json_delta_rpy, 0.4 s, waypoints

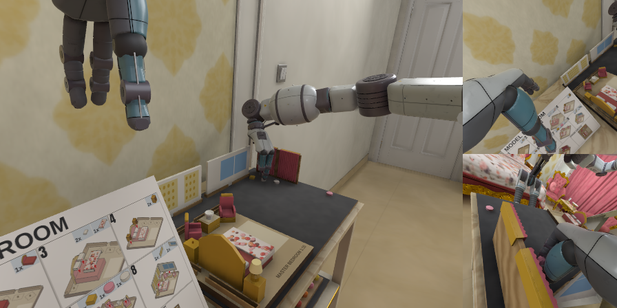R 809 -209 851, -7 4 -100, -83 55 8, 1, tips 21 41 153, 25 70 155, 8 54 81. L 464 452 1228, 0 0 -100, -100 0 0, 119, tips 22 14 152, 30 -130 154, 6 -130 154. Base. Camera 130 564 1287, 70 -63 -34, -65 -76 5

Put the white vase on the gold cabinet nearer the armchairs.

{"right": {"position": {"x": -20.3, "y": 42.2, "z": 55.3}, "rotation": {"roll": -0.1, "pitch": -0.2, "yaw": -1.4}, "grip": 0.00, "thumb": {"thumb_x": 1.4, "thumb_y": 10.9, "thumb_z": -2.9}, "index": {"index_x": 1.3, "index_y": -9.6, "index_z": -3.9}, "middle": {"middle_x": 0.0, "middle_y": 1.1, "middle_z": -1.4}}, "left": {"position": {"x": -0.4, "y": 0.1, "z": 0.3}}}
